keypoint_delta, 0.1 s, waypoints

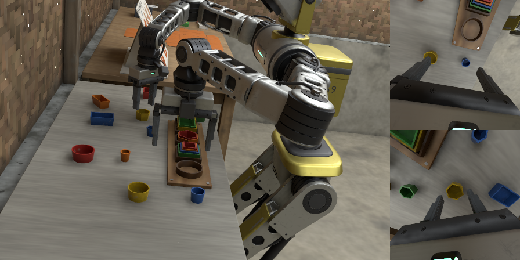R -88 526 1357, 0 100 0, -63 0 -78, 57. L 32 449 944, 0 100 0, 100 0 5, 110. Base. Camera 581, 6 40 91, 99 -14 0

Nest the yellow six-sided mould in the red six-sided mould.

R500513500501500499502500499 L501500500499501503499500499 B500500500
